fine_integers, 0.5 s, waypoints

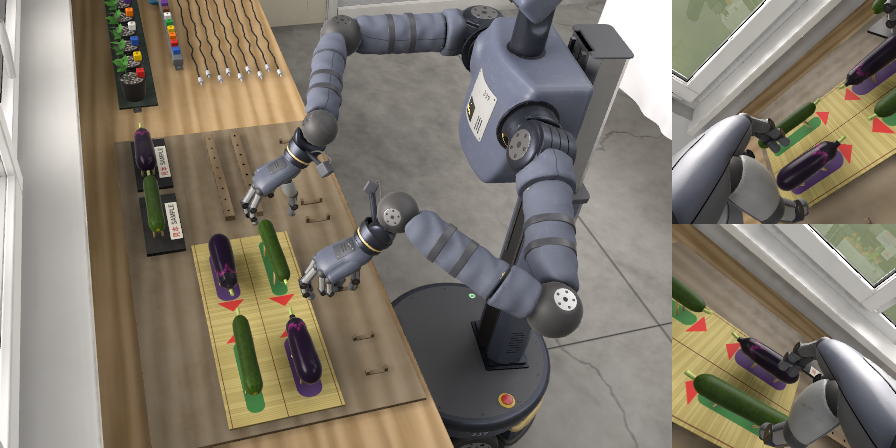R 576 121 945, -1 3 -100, 98 19 -1, 66, tips 15 6 124, 24 87 126, 6 87 125, -10 40 66, -21 39 60. L 479 361 972, 0 0 -100, -99 -11 0, 66, tips 15 -6 124, 24 -87 126, 6 -87 126, -10 -41 66, -21 -39 60. Base. Camera 653 1295 2042, -13 -71 -69, -99 12 6
57589,12054,94496,-19845,-23938,-253,6609,1522,594,12442,2359,8722,12551,606,8683,12531,-982,3983,6633,-2102,3939,5982,47934,36081,97210,23322,-20975,26,6579,1503,-619,12427,2389,-8679,12554,634,-8718,12567,-968,-4052,6645,-2104,-3886,5974,0,0,0

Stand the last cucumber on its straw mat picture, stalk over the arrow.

done
